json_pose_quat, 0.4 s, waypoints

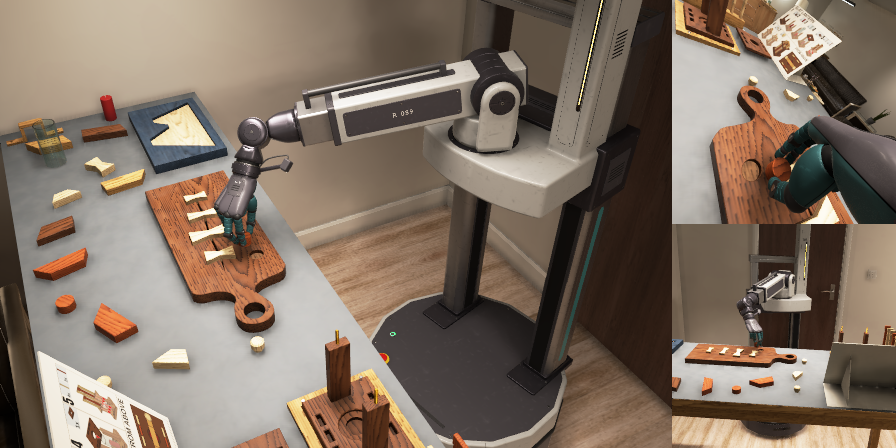R 576 -232 77, 1 3 -100, 92 40 2, 25, tips 15 27 122, 24 66 123, 6 67 123, -8 29 65, -17 31 57. Base. Camera 1156 814 1018, -50 -61 -61, -76 64 -2
{"arm": {"position": [0.576, -0.232, 0.077], "rotation": [0.006, -0.546, -0.837, -0.014], "gripper": 0.025, "thumb": [0.015, 0.027, 0.122], "index": [0.024, 0.066, 0.123], "middle": [0.006, 0.067, 0.123], "ring": [-0.008, 0.029, 0.065], "little": [-0.017, 0.031, 0.057]}, "base": [0.000, 0.000, 0.000]}

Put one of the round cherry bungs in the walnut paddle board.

{"arm": {"position": [0.567, -0.215, 0.067], "gripper": 0.011, "thumb": [0.017, 0.041, 0.118], "index": [0.023, 0.058, 0.121], "middle": [0.006, 0.060, 0.120], "ring": [-0.008, 0.029, 0.064], "little": [-0.016, 0.031, 0.057]}}
